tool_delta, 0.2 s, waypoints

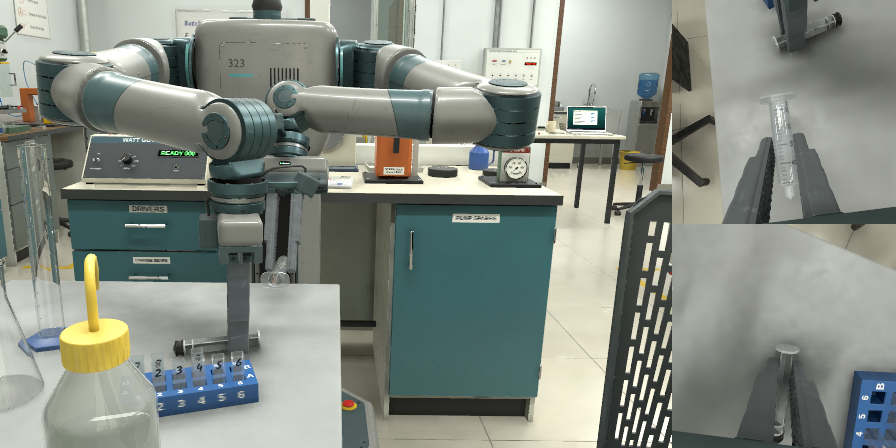R -118 310 660, -2 100 -1, 22 0 -98, 12. L -79 262 822, -2 87 -49, -100 0 6, 20. Base. Camera 324, 0 24 97, 100 -1 0

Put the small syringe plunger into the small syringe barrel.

R499500481500500508488 L500500500500500500480 B500500500
